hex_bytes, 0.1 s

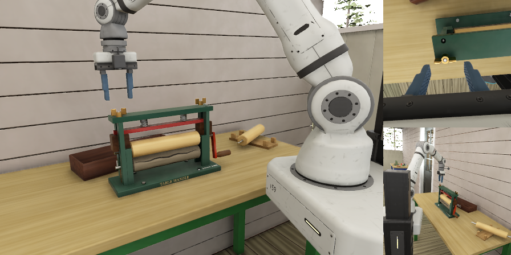R -215 90 771, 0 100 0, 87 0 49, 56. Base. Camera 390, -1 24 97, 100 2 0

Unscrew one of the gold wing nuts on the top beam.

8037FC8368008008007D5800800800
